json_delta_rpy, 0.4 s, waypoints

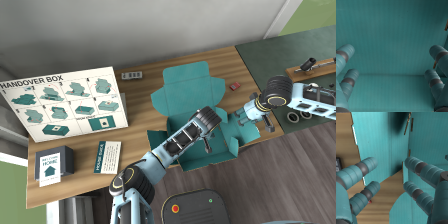R 434 -187 948, 4 0 -100, -5 100 0, 32, tips 19 -25 130, 19 23 130, -19 24 130, -19 -25 131. L 425 2 846, 4 0 -100, -7 100 0, 93, tips 18 54 131, 19 -55 131, -19 -55 131, -19 55 131. Base. Camera 221 182 1607, 41 -10 -91, -19 -98 2

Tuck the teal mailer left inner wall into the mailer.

{"right": {"position": {"x": 12.9, "y": 16.3, "z": -4.8}, "rotation": {"roll": -0.1, "pitch": 1.5, "yaw": 0.9}, "grip": 0.37, "thumb": {"thumb_x": 0.0, "thumb_y": -3.7, "thumb_z": 0.3}, "index": {"index_x": 0.0, "index_y": 5.2, "index_z": 0.9}, "middle": {"middle_x": 0.0, "middle_y": 5.0, "middle_z": 0.9}, "ring": {"ring_x": 0.0, "ring_y": -4.5, "ring_z": 0.9}}, "left": {"position": {"x": -111.1, "y": 0.0, "z": 38.3}, "rotation": {"roll": 1.7, "pitch": -17.6, "yaw": -0.1}, "thumb": {"thumb_x": 0.0, "thumb_y": -0.1, "thumb_z": 0.0}, "index": {"index_x": 0.0, "index_y": 0.7, "index_z": 0.3}, "middle": {"middle_x": 0.0, "middle_y": 0.7, "middle_z": 0.0}, "ring": {"ring_x": 0.0, "ring_y": 0.0, "ring_z": 0.4}}, "base": {"forward": 0.0, "left": -0.1, "turn_left": 0.0}}
